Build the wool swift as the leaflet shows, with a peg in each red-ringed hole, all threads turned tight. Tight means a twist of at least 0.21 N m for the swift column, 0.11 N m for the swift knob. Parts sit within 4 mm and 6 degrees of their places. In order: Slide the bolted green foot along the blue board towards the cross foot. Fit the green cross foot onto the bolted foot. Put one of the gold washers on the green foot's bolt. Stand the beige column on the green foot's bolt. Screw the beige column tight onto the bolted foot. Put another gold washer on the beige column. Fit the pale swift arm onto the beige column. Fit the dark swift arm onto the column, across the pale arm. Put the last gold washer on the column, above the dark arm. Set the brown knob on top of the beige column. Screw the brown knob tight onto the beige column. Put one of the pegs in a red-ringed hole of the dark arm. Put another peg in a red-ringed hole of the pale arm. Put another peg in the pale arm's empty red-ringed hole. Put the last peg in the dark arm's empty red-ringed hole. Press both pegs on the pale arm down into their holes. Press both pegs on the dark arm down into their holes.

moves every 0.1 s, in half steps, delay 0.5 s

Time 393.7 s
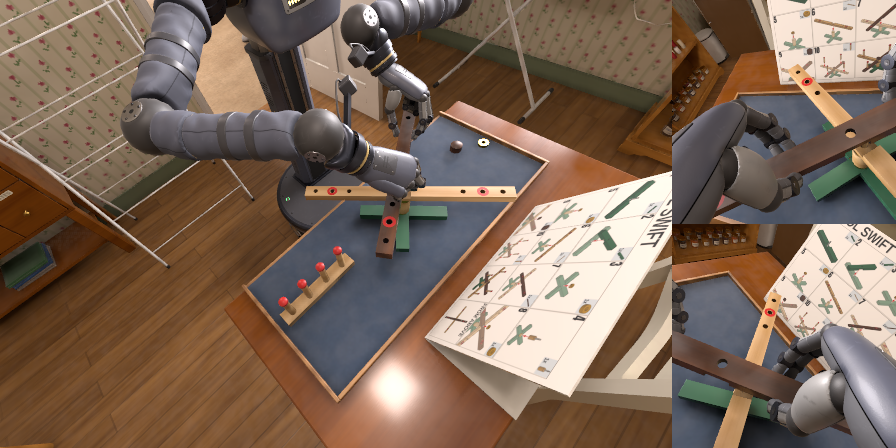C558 R517618343507595530597500477023t513528624i523566625m507566625r490543556l478542551e413576355 L525619378493595471403500523023t516471624i523433625m506433625r490457556l478458551e559587454

hold
R500504502502502504500 L500500500500502502500
R500506502504502506500 L500500498502502506500
R500504502504502506500 L502500500504502506500
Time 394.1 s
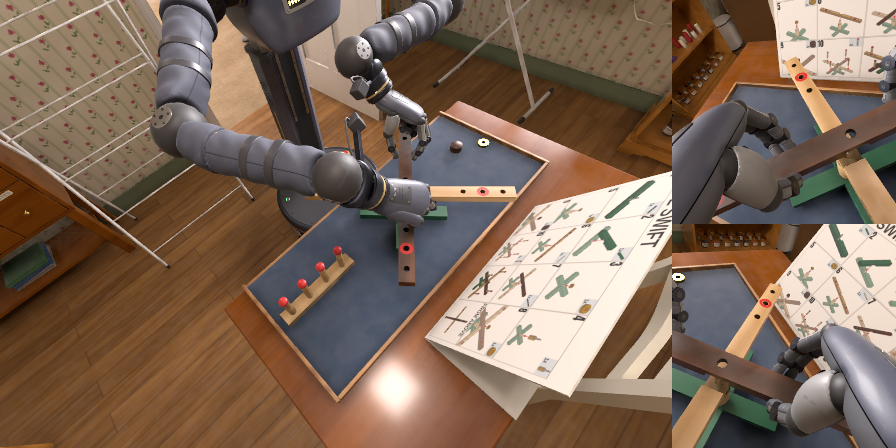C558 R520625335504595531599500488023t514528624i523566625m507566625r490543556l478542551e422580355 L524626371496595470401500512023t516471624i523433625m506433625r490457556l478458551e553587449

R500504502504502506500t508520494 L502502500504502504500
R500510502 L500508500
R502516502 L500516500
R502524502500502500500 L500524500
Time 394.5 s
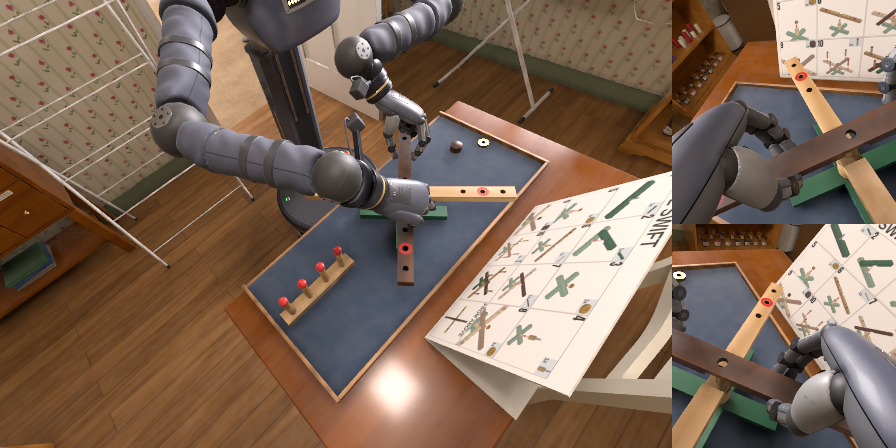C558 R519626335503595531599501488023t514528624i523566625m507566625r490543556l478542551e422580355 L524626372496595470401499512023t516471624i523434625m506433625r490457556l478458551e553588449

R502530502 L500528500
R500532502 L498530500
R498540502 L500538500
R498544500 L500542498
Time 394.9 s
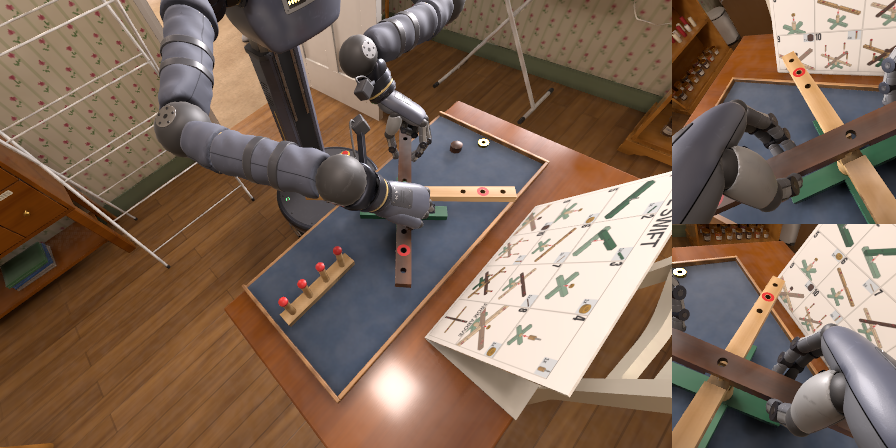C558 R519627335500594534599504487023t514528624i523566625m507566625r490543556l478542551e424580355 L524627372492596472401496513023t515471624i523434625m506433625r490457556l478458551e553588450

R498540500t501520493i499492498m499493497 L500536498
R498528500t499520494m499497499 L500524498502500502500t500481494i499510497m500504499
Rt499516495i499494499m500497500 Li499507498m500502500
Rt499514496 Lm500502500
